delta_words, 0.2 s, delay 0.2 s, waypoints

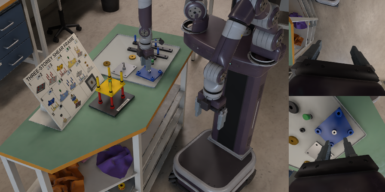R -16 1179 1641, 0 100 0, 49 0 -87, 42. L 228 997 1031, 0 100 0, 71 0 -70, 94. Base. Camera 2031, -1 65 76, 100 2 0

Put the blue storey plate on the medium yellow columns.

R right 15 down 14 away 13 ccw 3 L near 1 tipaway 0 B500500500
